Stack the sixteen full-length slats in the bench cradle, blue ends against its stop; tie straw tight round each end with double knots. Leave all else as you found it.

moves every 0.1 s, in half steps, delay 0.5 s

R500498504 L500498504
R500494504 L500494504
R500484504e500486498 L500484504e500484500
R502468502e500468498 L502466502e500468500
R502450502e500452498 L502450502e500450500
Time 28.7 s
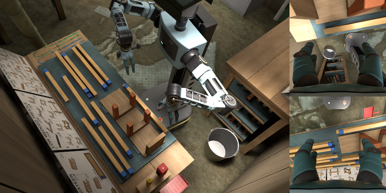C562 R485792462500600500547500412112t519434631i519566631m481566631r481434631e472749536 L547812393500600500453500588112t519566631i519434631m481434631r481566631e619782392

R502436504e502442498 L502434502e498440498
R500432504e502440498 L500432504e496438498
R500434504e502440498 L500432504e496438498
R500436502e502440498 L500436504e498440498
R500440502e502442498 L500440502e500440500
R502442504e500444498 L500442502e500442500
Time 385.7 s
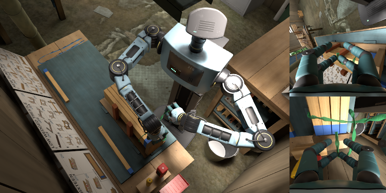C562 R531804353523597510575476561027t518478632i519521631m481509627r481491627e479745414 L546796387467570563525571434026t519521631i519479631m481492628r481509628e638754332

hold
hold
hold
hold
hold
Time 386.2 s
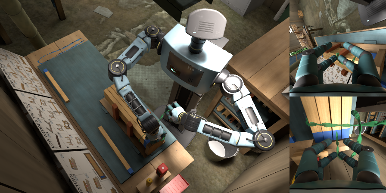C562 R530810355523597509578476558027t518478632i519521631m481509627r481491627e477746415 L547795387467570563525571434026t519521631i519479631m481492628r481509628e638754332

R498498504 L498500504
hold
L498500504
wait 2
R497502508502500496500 L500498504
R491504515503502492500 L503496506
R486506524507502485500 L505494508
R483508528510502483500 L507492509
R485506526510500483500 L507494509
R486504522509500487500 L505494508
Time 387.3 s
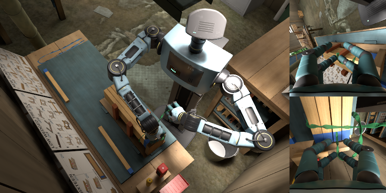C562 R529810356523597509578476558027t518478632i519521631m481509627r481491627e477746416 L547795387467570563525571434026t519521631i519479631m481492628r481509628e638754332

R489494513505500491500 L505496506
R489482507
R486472501
R486466499 L500500504
R488468499
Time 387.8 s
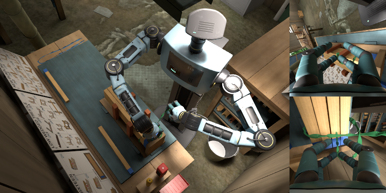C562 R527812360533593514575465556027t518478632i519521631m481509627r481491627e474749419 L548794388467570563525571434026t519521631i519479631m481492628r481509628e639754333

R490474499
R494482501
hold
hold
hold
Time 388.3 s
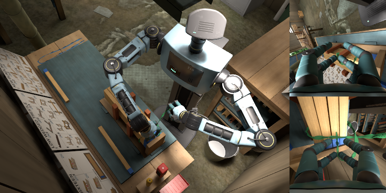C562 R524807360535592516574462555027t518478632i519521631m481509627r481491627e472749421 L548794389467570563525571434026t519521631i519479631m481492628r481509628e639754333

hold
R495500509502500498500 L500498504
R488500517504500496500
R481500526505500493500e484500518
R475498533507500491500 L501498506
R477498534507500489500 L501498506
R481500530503500490500 L503496506
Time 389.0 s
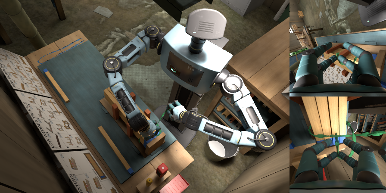C562 R523805360535592516574462555027t518478632i519521631m481509627r481491627e472748421 L548794389468570563525571434026t519521631i519479631m481492628r481509628e639754333

R491508525489504493500 L502496504
R498516520472510499500 L502494502
R502520520454514503500 L502492498
R504520520440516502500 L500490496
R504516524428516501500m500494497 L500490496
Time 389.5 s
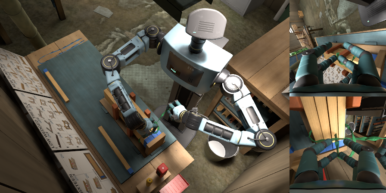C562 R520805364539590519573457554027t518478632i519521631m481509627r481491627e469748424 L548793389467570563525571434026t519521631i519479631m481492628r481509628e639753333

R503510526418514500500e451514628 L501488494
R503504526417510498500r500506497 L501488492
R502502524427506497500 L501488492
R504500518449504497500 L501490492
R503504512 L501490492
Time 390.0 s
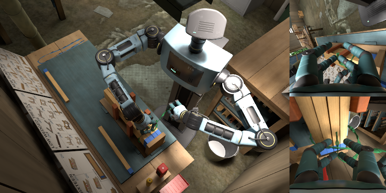C562 R519808367541591498576467557027t518478632i519521631m481509627r481492627e461750436 L549792388467570563525571434026t519521631i519479631m481492628r481509628e640753333

R503506506 L501492492
R502508502
hold
L502498502
hold
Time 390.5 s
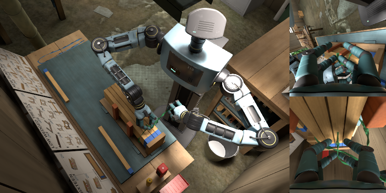C562 R519810371539578451580498560027t518478632i519521631m481509626r481492627e454754459 L549790387468570563525571434026t519521631i519479631m481492628r481509628e641752333

hold
R500500502
L502500502
R502502500
L502500502
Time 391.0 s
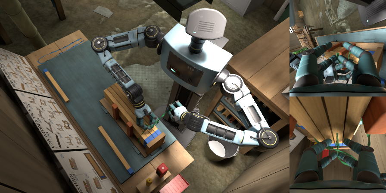C562 R519811371539575447580500559027t518478632i519521631m481509626r481492627e454755461 L549789385467570563525571434026t519521631i519479631m481492628r481509628e641751333

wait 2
Rt500506500i500497501
Rt500507500i500493498
Rt500507499
Rt500508499i500493498
Rt500508498i500494498
Rt500507499i500495499
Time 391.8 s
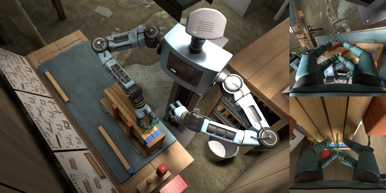C562 R520811371539575447580500559027t518478632i519521631m481509626r481492627e454756460 L549789385468570563525571434026t519521631i519479631m481492628r481509628e641751333

Rt500507498i500495498
Ri500495499
hold
hold
Ri500495498
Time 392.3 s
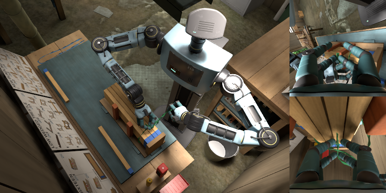C562 R520811371539575447580500559008t518489631i519513629m481509626r481492627e454756460 L549789385468570563525571434026t519521631i519479631m481492628r481509628e641751333

Rm500506502r500494502
hold
Rm500506502r500494502
Rm500506502r500494502
Rm500507502r500495502
Rm500507502
Rm500507501r500497501
Rm500507501r500497501
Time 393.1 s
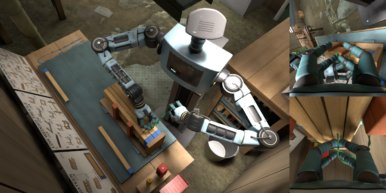C562 R520811371539575447580500559002t518493630i519511629m481512627r481489628e454756460 L549789385468570563525571434026t519521631i519479631m481492628r481509628e641751333

Rm500507501
Rm500507501
Rm500507501
Rm500507501
Rm500507500
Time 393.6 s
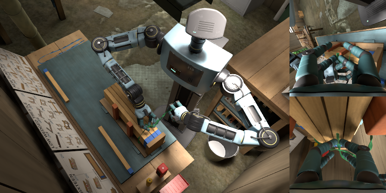C562 R520811371539575447580500559002t518493630i519511629m481521630r481482630e454756460 L549789385468570563525571434026t519521631i519479631m481492628r481509628e641751333

Rm500507500
Rm500507500
Rm500507500
Rm500507500
R500498502502498500500m500507500 L502500502
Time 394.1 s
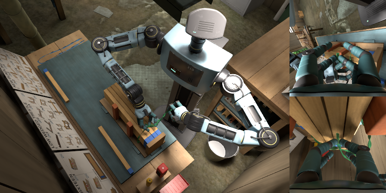C562 R520811371539575447580500559002t518493630i519511629m481530631r481481631e454756460 L549789385468570563525571434026t519521631i519479631m481492628r481509628e641751333

R502494500516498502500 L504508502
R504488496532496503500 L506518501
R507482491557492504500 L508530501
R509474489575488506500 L510540499
R511466491585486507500 L510544499
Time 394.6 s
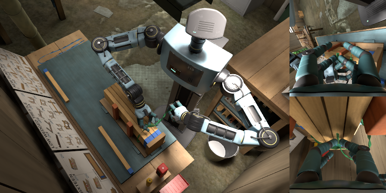C562 R520811371539575447580500559002t518493630i519511629m481539631r481480631e454756460 L549789385468570563525571434026t519521631i519479631m481492628r481509628e641751333

R514462495581486508500 L510542501
R512460497563488508500 L508532501
R508460501541488508500 L504522504
R502460504525488507500 L502514504498498500500
R498462504513488505500 L501510506
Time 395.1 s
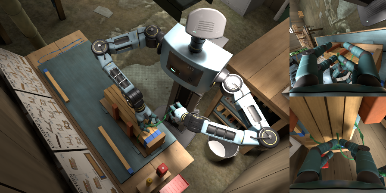C562 R520810370539587469579486560002t518493630i519511629m481544631r481480631e455751449 L550793385468570563525571434026t519521631i519479631m481492628r481509628e642752334

R494468503507486505500e514476478 L500508504
R490476501503484506500 L498506504
R488484497499478508500 L498506502
R483488494493470509500
R479492490489462509500 L500504504
